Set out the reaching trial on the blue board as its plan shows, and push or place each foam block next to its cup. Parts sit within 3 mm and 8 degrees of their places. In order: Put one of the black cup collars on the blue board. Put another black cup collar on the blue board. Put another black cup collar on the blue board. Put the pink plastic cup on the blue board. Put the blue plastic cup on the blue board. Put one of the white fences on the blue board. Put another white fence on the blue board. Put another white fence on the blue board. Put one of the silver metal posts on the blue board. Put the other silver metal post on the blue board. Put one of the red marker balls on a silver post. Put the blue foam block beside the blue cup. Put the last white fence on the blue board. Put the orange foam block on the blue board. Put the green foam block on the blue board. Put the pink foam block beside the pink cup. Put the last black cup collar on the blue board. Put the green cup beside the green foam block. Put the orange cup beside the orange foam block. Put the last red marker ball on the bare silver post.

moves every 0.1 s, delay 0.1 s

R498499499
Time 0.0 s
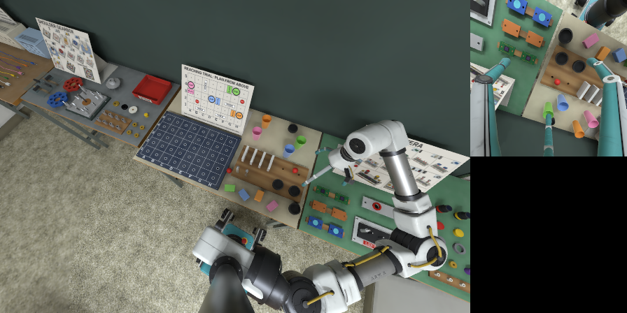C567 R591683309500600500413500549175t500404700i583548700m417548700e632648241 E529567

R498495499
R498487499e499491496
R498477499e498480494
R498469499501500499500e496473494
R498466499e496470495
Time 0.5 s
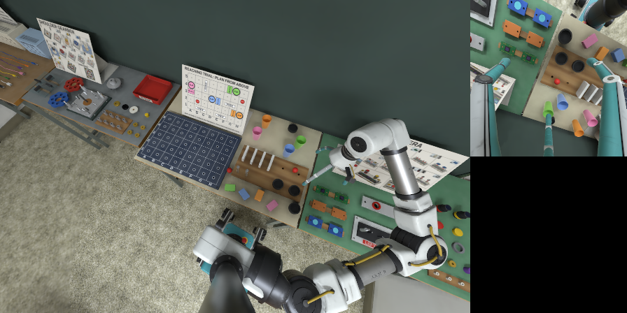C567 R592682311500600500413500549175t500404700i583548700m417548700e632648242 E529567

R498468500500500500500e496473496
R499474501e497475495
R499484501e498482495
hold
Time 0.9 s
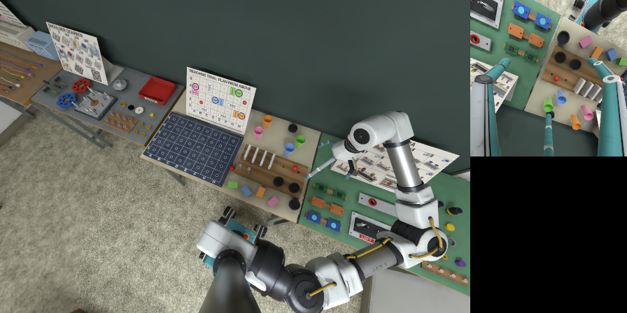C567 R595681317500600500413500549175t500404700i583548700m417548700e634648247 E529567

hold
hold
hold
hold
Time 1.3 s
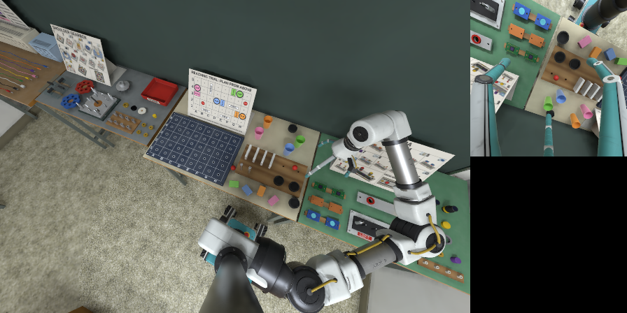C567 R596684319500600500413500549175t500404700i583548700m417548700e635649249 E529567

B500501501
B499506506
B496516516
B493527526
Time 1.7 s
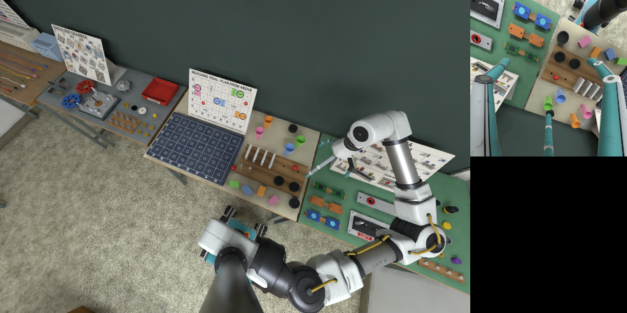C566 R596684319500600500413499549175t500404700i583548700m417548700e634649250 E529567

B490537536
B488546544
B486553552
B484559558
